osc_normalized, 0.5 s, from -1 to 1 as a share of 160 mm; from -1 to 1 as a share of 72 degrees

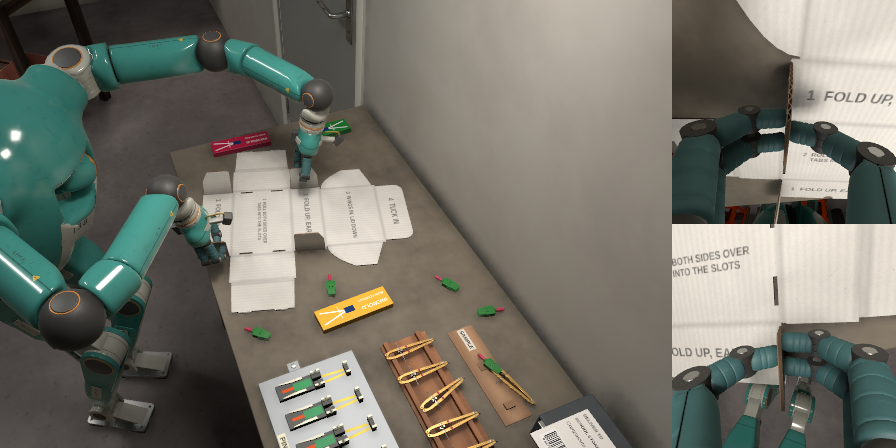R 461 -63 36, 22 25 -94, 19 -96 -21, 0, tips 0 -10 129, 12 5 130, -12 5 130. L 609 195 41, -20 -4 -98, 19 -98 0, 0, tips 0 10 129, 12 -4 130, -12 -4 130. Base. Camera 805 -866 986, -7 69 -72, 100 9 -1

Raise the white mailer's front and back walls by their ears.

[0.044, 0.022, 0.018, -0.004, 0.007, -0.001, 1.00, 0.000, 0.000, 0.000, 0.000, 0.000, 0.000, 0.000, 0.000, 0.000, -0.027, -0.055, 0.019, 0.025, -0.101, -0.001, 0.99, 0.000, 0.000, 0.000, 0.000, 0.000, 0.000, 0.000, 0.000, 0.000, 0.000, 0.000, 0.000]
